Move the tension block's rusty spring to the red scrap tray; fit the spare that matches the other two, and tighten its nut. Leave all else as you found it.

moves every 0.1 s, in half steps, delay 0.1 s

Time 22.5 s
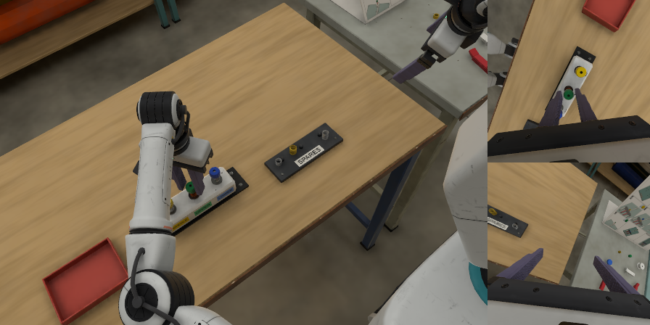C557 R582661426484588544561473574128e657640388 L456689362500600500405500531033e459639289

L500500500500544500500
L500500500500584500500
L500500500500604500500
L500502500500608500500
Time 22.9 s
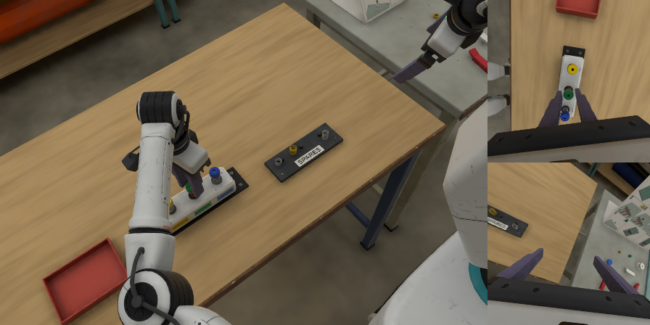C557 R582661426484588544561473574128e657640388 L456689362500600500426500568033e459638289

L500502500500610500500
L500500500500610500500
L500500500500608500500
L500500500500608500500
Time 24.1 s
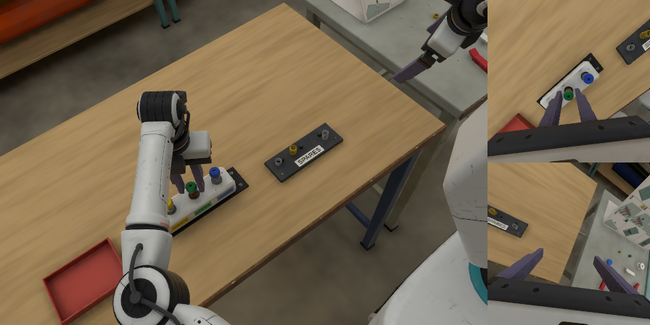C557 R582661426484588544561473574128e657640388 L456690362500600500600500494033e459635289

L500500500500608500500
L500500500500608500500
L500500500500608500500
L500500500500608500500
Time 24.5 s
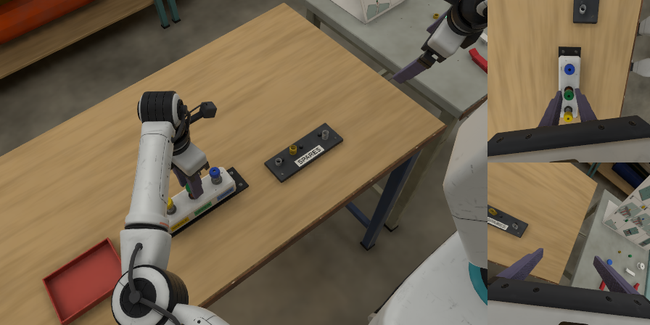C557 R582661426484588544561473574128e657640388 L456689362500600500564500423033e459634288

L500500500500608500500
L500500500500608500500
L500500500500608500500
L500500500500608500500
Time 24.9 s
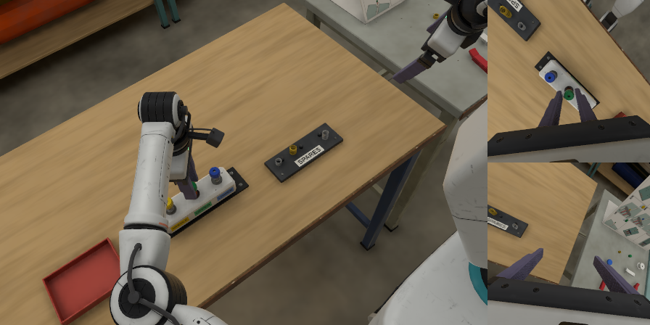C557 R582661426484588544561473574128e657640388 L456690362500600500488500401033e458633288

L500500500500608500500
L500500500500610500500
L500500500500610500500
L498500501500600500500
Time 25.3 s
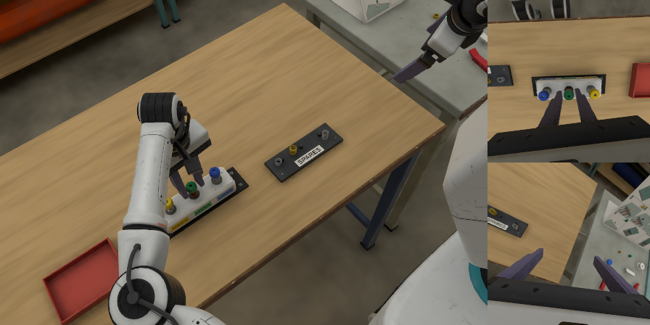C557 R582661426484588544561473574128e657640388 L456690362500600500419500441033e458633288

L498500501498562501500
L500500500498522501500
L500500500500504500500
hold
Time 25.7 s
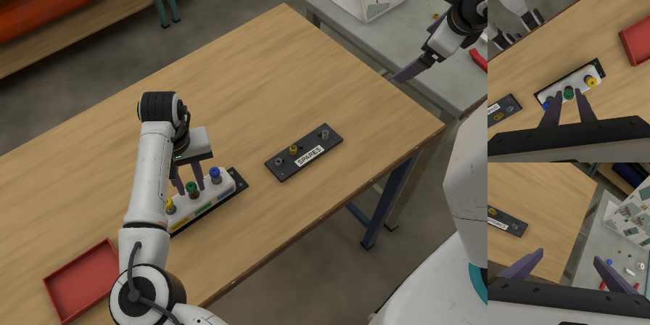C557 R582661426484588544561473574128e657640388 L456690362500600500403500475033e458632288

hold
L500500500500498500467
hold
hold
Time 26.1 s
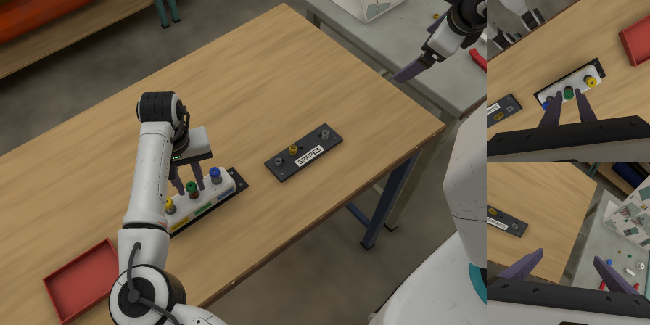C557 R582661426484588544561473574128e657640388 L456690362500600500403500475033e458632288

hold
L500500500
hold
L500500500500494500500
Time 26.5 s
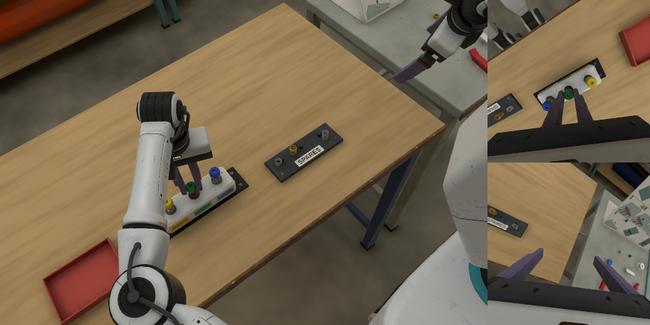C557 R582661426484588544561473574128e657640388 L456690362500600500403500475024e458632288

L500500500500456500500
L500498500500414500500
L500498500500394500500
L500498500500392500500
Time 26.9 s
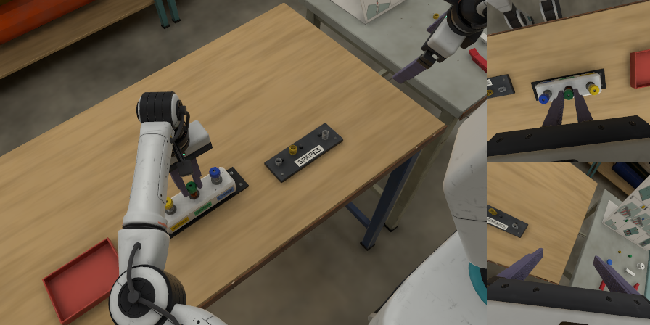C557 R582661426484588544561473574128e657640388 L456689362500600500423500437024e458633288

L500498500500392500500
L501496502500392500500
L501496502500392500500
L501496502500392500500
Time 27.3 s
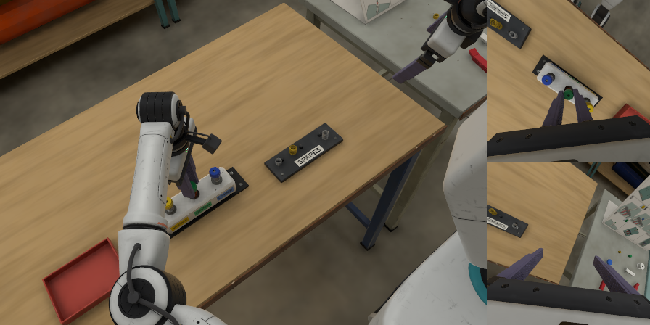C557 R582661426484588544561473574128e657640388 L456689362500600500493500400024e458633288

L501496502500392500500
L501496502500390500500
Re500498500 L501496502500390500500e504508505
L501496502500392500500
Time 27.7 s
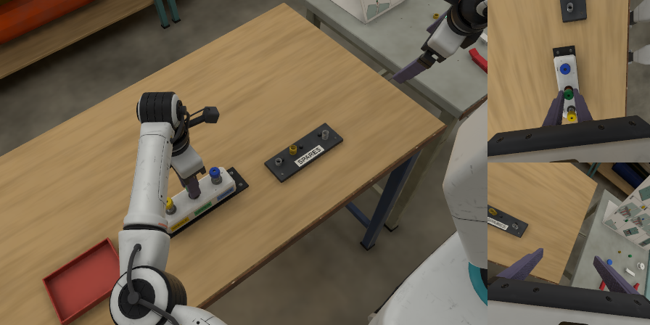C557 R582661426484588544561473574128e657640388 L456689362500600500568500427024e458633288

L503496503500392500500
L501496504500392500500
L501496504502392499500
L500496503502392499500
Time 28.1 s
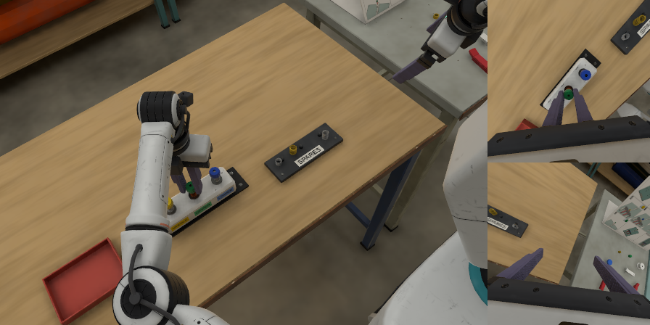C557 R582661426484588544561473574128e657640388 L456689362500600499600500499024e459635289

L500496503501390502500
L500496503501390502500
L500496503501392502500
L498496504501392502500
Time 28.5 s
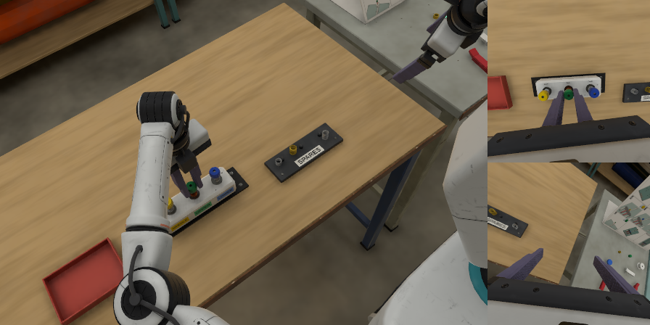C557 R582661426484588544561473574128e657640388 L456689362500600500569500572024e459636288

L498496504501392502500
L497496503501390502500
L498496501501390502500
L498496501500392500500
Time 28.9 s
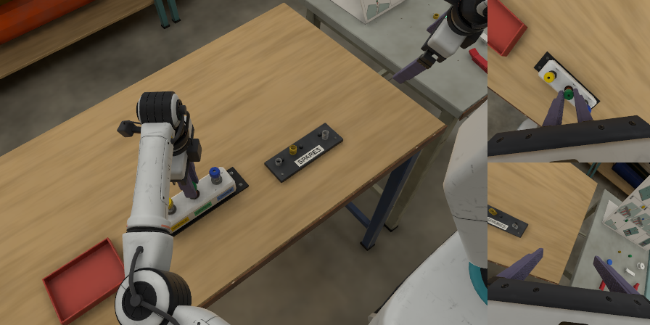C557 R582661426484588544561473574128e657640388 L456689362500600500494500600024e459637289

L498496501500392500500
L498496501500392500500
L498496501500392500500
L498496501498398501500
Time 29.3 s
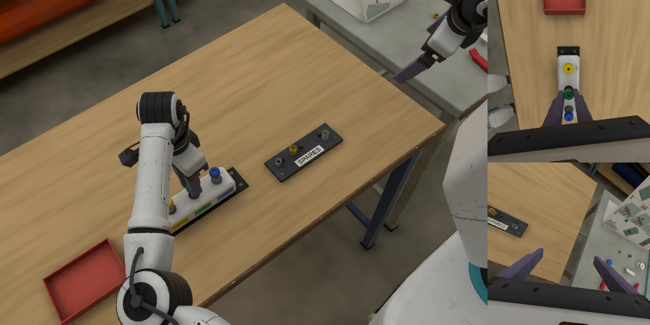C557 R582661426484588544561473574128e657640388 L456689362500600500417500556024e459638289

L500496500498436501500
L500496500500478500500
L500496500500496500500
hold
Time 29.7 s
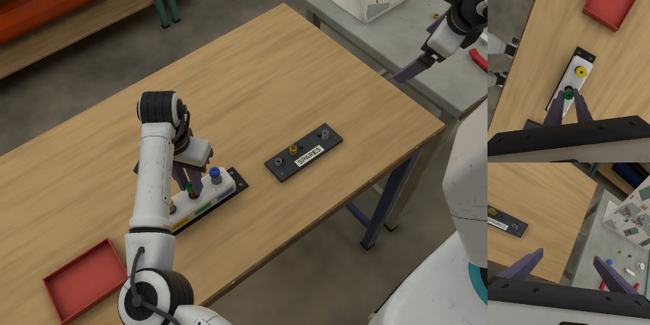C557 R582661427484588544561473574128e657640388 L456689362500600500405500531024e459638289

hold
L500496500500500500514
L500496500500500500509
hold
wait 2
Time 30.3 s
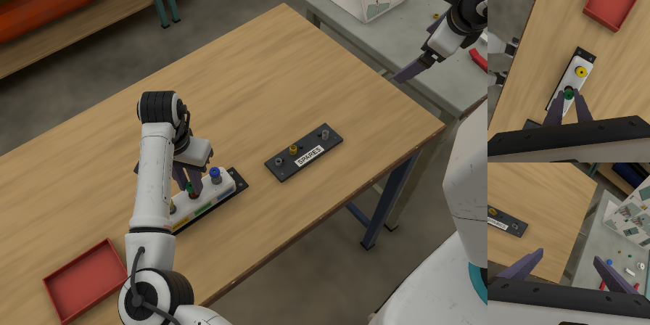C557 R582661426484588544561473574128e657640388 L456689363500600500405500530034e459638289

hold
L499504498500508500500
L499502498500546500500
L500500500500586500500
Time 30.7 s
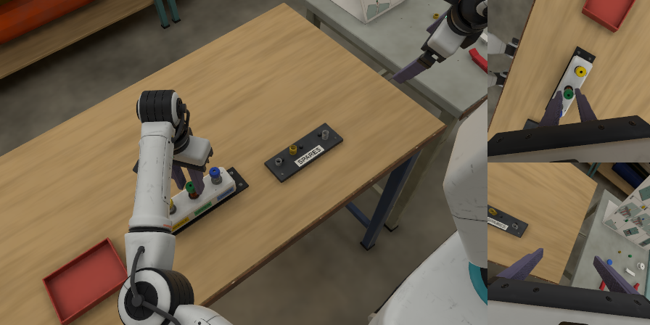C557 R582661426484588544561473574128e657640388 L456689362500600500405500533033e459638289

L501500502500604500500
L500502500500608500500
L500500500500610500500
L500500500500610500500
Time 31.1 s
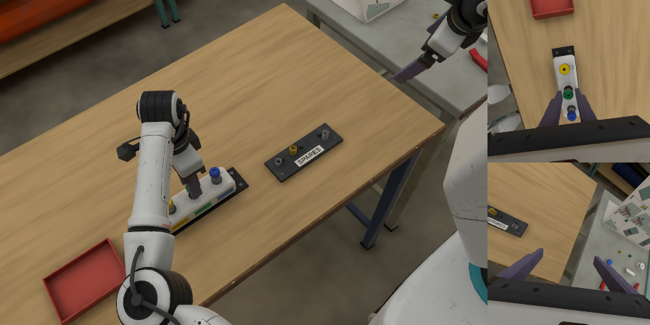C557 R582661426484588544561473574128e657640388 L456689362500600500450500587033e459637289

L500500500500608500500
L500500500500608500500
L500500500500608500500
L500500500502608499500
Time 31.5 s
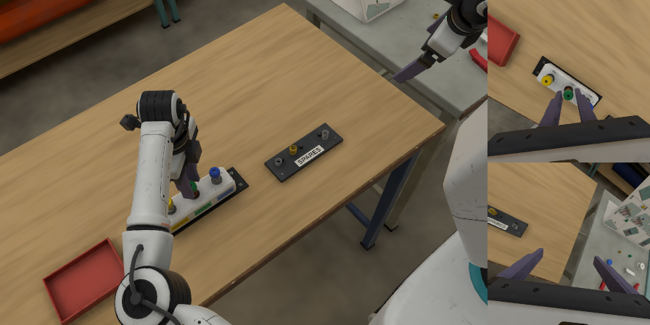C557 R582661426484588544561473574128e657640388 L456689362500600500529500596033e459636289

L500500500502608499500
L500500500500608500500
L500500500500608500500
L500500500500610500500
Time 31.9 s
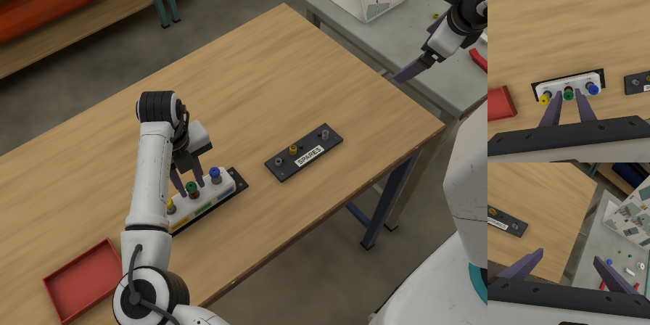C557 R582661426484588544561473574128e657640388 L456689362500600500590500544033e459635289

L499500498500610500500
L500500500500608500500
L500500500500608500500
L500500500500608500500
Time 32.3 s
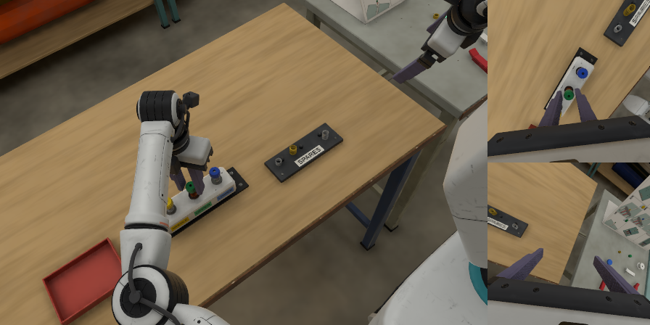C557 R582661426484588544561473574128e657640388 L456689362500600500594500465033e459634288

L500500500500608500500
L500500500500608500500
L500500500500608500500
L500500500500608500500
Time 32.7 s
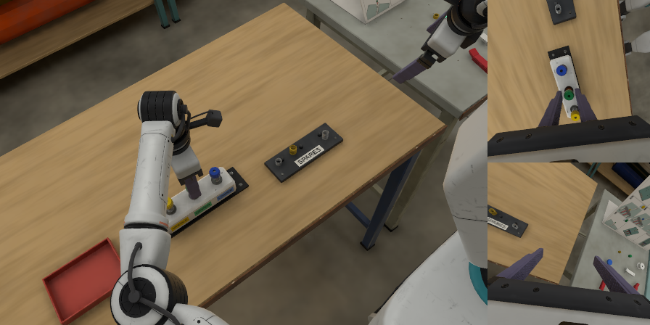C557 R582661426484588544561473574128e657640388 L456689362500600500538500408033e459633288

L500500500500608500500
L500500500500608500500
L500500500500610500500
L500500500500610500500
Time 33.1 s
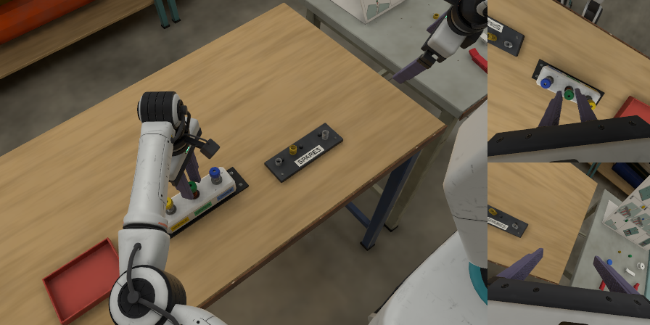C557 R582661426484588544561473574128e657640388 L456689362500600500459500409033e458633288

L500500500500608500500
L498500501498600501500
L498500501498562501500
L500500500500522500500
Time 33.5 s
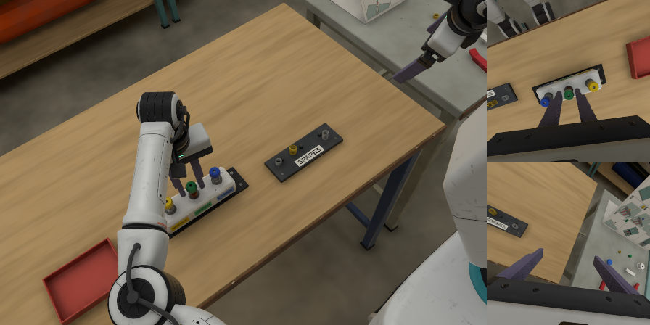C557 R582661426484588544561473574128e657640388 L456689362500600500404500471033e458632288

L500502497500504500500
hold
L500500500500500500467
hold
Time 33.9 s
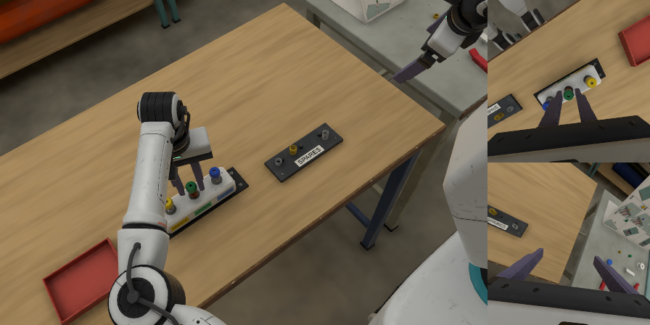C557 R582661426484588544561473574128e657640388 L456689362500600500403500475033e458632288

hold
hold
hold
hold
L500500500500492500500
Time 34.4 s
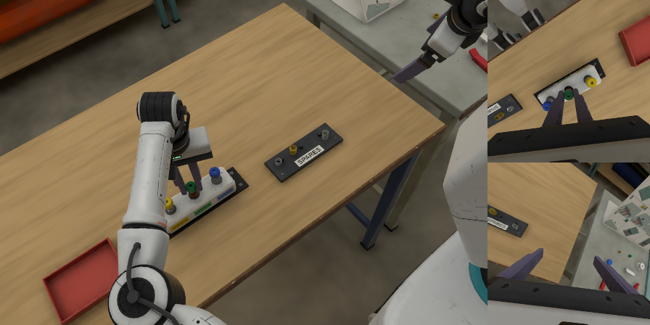C557 R582661426484588544561473574128e657640388 L456689362500600500403500475024e458632288

L500500500500454500500
L500500500500414500500
L500498500500396500500
L500498500500392500500
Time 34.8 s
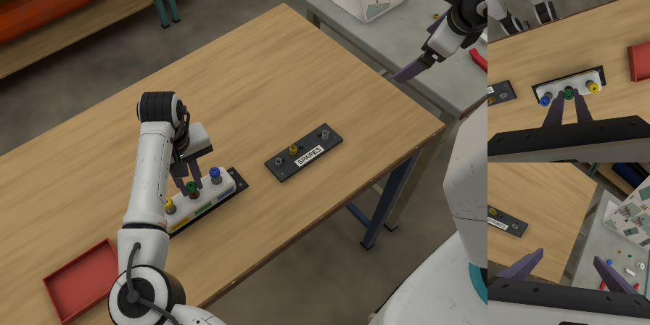C557 R582661426484588544561473574128e657640388 L456689362500600500417500445024e458632288

L500498500500392500500
L500496500500392500500
L500496500500392500500
L500496500500392500500
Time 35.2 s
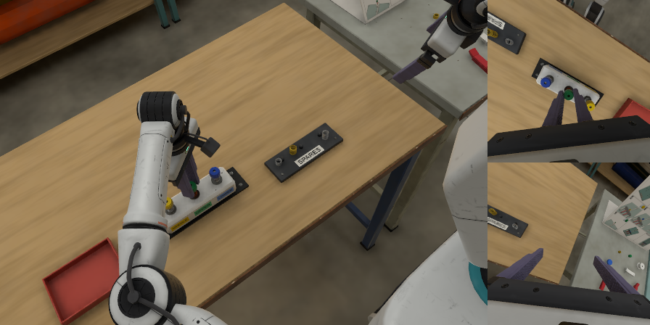C557 R582661426484588544561473574128e657640388 L456689362500600500483500402024e458633288

L501496502500390500500e501506504
L501496502500390500500
L501496502500392500500
L501496502500392500500
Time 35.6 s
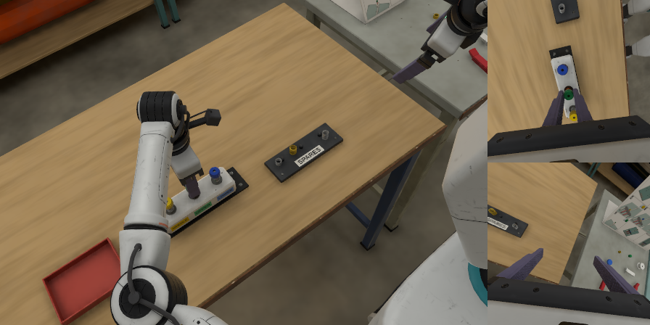C557 R582661426484588544561473574128e657640388 L456689362500600500568500427024e459634288

L500496503500392500500
L500496503500392500500
L500496503500392500500
L500496503500392500500
